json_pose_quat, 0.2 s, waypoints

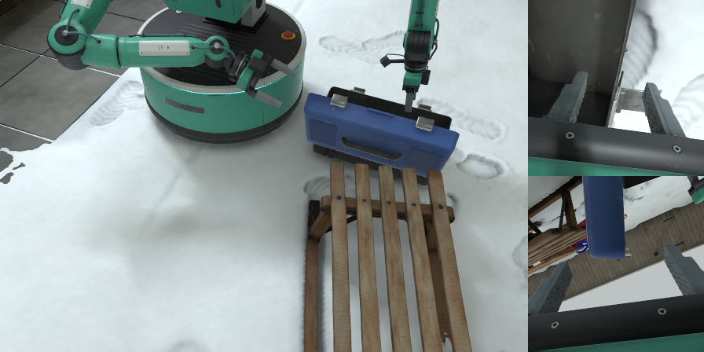R 255 319 327, -7 93 -36, -97 2 24, 100. L -28 654 170, 6 14 -99, -100 3 -6, 60. Camera 1179 626 1076, -61 -24 -75, -37 93 1
{"right": {"position": [0.255, 0.319, 0.327], "rotation": [0.325, -0.527, 0.635, 0.462], "gripper": 0.100}, "left": {"position": [-0.028, 0.654, 0.170], "rotation": [0.072, -0.696, 0.714, 0.031], "gripper": 0.060}}

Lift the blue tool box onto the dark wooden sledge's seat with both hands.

{"right": {"position": [0.248, 0.333, 0.327], "rotation": [0.325, -0.526, 0.636, 0.463]}, "left": {"position": [-0.029, 0.651, 0.165], "rotation": [0.072, -0.695, 0.715, 0.031]}}
